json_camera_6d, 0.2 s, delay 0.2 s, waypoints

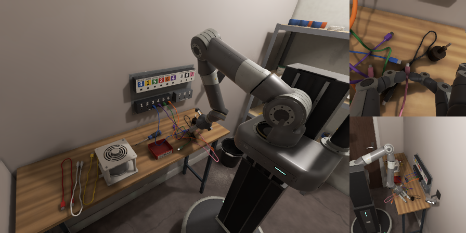R 135 82 1177, -42 37 83, 73 -39 55, 4, tips 0 -16 159, 30 124 158, 0 12 161, -30 121 160. Base. Camera 1562, 7 -83 -55
{"arm": {"position": [0.135, 0.082, 1.177], "rotation": [-0.532, -0.840, 0.107, 0.735, -0.394, 0.552], "gripper": 0.004, "thumb": [0.000, -0.016, 0.159], "index": [0.030, 0.124, 0.158], "middle": [0.000, 0.012, 0.161], "ring": [-0.030, 0.121, 0.160]}, "base": [0.000, 0.000, 0.000]}

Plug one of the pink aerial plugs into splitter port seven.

{"arm": {"position": [0.139, 0.043, 1.164], "rotation": [-0.529, -0.843, 0.099, 0.733, -0.395, 0.554], "gripper": 0.000, "thumb": [0.000, 0.006, 0.144], "index": [0.030, 0.126, 0.155], "middle": [0.000, -0.021, 0.136], "ring": [-0.030, 0.121, 0.161]}, "base": [0.000, 0.000, 0.000]}
